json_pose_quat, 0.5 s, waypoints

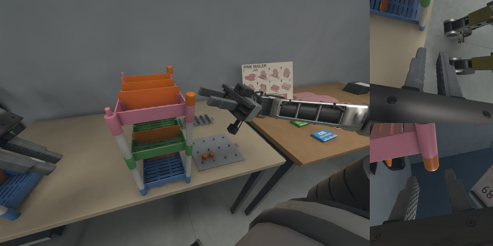R 316 -223 346, 13 93 34, -98 17 -9, 36. L 368 110 265, -14 -56 -82, -97 25 -1, 16. Base. Head -30 37. Camera 115 -44 469, 69 -40 -61, -50 -86 0
{"right": {"position": [0.316, -0.223, 0.346], "rotation": [0.644, -0.398, 0.415, 0.505], "gripper": 0.036}, "left": {"position": [0.368, 0.110, 0.265], "rotation": [0.235, 0.583, -0.755, 0.187], "gripper": 0.016}, "base": [0.000, 0.000, 0.000], "head": [-0.528, 0.650]}

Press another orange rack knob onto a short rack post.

{"right": {"position": [0.320, -0.276, 0.312], "rotation": [0.694, -0.567, 0.339, 0.285]}}
